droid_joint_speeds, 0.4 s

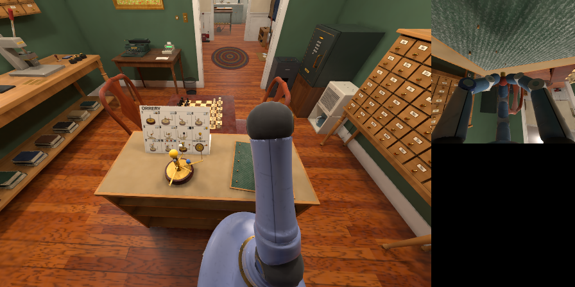R joints -21 33 -36 123 -27 -10 -9, 579 -137 100, 57 -29 -77, 74 59 32, 12, tips 0 -15 146, 12 7 146, -11 6 146. Torso joints 517. Base. Camera 19 155 740, 68 4 -74, 6 -100 0

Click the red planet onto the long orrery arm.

[-0.77, -0.44, -0.29, 0.38, 0.06, 0.19, -0.17, 1.00, 0.000, 0.010, -0.005, -0.013, -0.010, -0.010, 0.010, -0.005, -0.008, 0.000, 0.000, 0.000, 0.000]
